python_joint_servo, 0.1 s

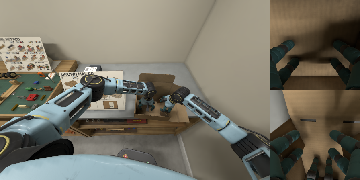R joints 41 38 -60 96 52 -74 -136, 489 -132 824, 18 19 -97, -98 -5 -19, 50, tips 19 -33 131, 19 32 131, -19 33 131, -19 -31 131. L joints 72 7 -105 69 78 -68 -18, 467 -4 797, 0 1 -100, -10 100 1, 65, tips 19 38 131, 19 -43 131, -19 -37 131, -19 38 131. Torso joints 738. Base. Camera 123 15 1432, 61 12 -78, 20 -98 0
right.servo_j([0.707, 0.662, -1.052, 1.676, 0.912, -1.286, -2.371])
right.gripper.move(0.050)
right.move_thumb(0.019, -0.033, 0.131)
right.move_index(0.019, 0.032, 0.131)
right.move_middle(-0.019, 0.033, 0.131)
right.move_ring(-0.019, -0.031, 0.131)
left.servo_j([1.258, 0.115, -1.831, 1.196, 1.370, -1.195, -0.312])
left.gripper.move(0.065)
left.move_thumb(0.019, 0.038, 0.131)
left.move_index(0.019, -0.043, 0.131)
left.move_middle(-0.019, -0.037, 0.131)
left.move_ring(-0.019, 0.038, 0.131)
torso.move(0.738)
base.move(0.000, 0.000, 0.000)

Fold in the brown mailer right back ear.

right.servo_j([0.737, 0.698, -1.024, 1.755, 0.948, -1.352, -2.345])
right.gripper.move(0.049)
right.move_index(0.019, 0.033, 0.131)
right.move_ring(-0.019, -0.033, 0.131)
left.servo_j([1.237, 0.104, -1.841, 1.164, 1.363, -1.176, -0.320])
left.gripper.move(0.064)
left.move_thumb(0.019, 0.040, 0.132)
left.move_index(0.019, -0.040, 0.132)
left.move_middle(-0.019, -0.044, 0.131)
left.move_ring(-0.019, 0.038, 0.132)
torso.move(0.737)
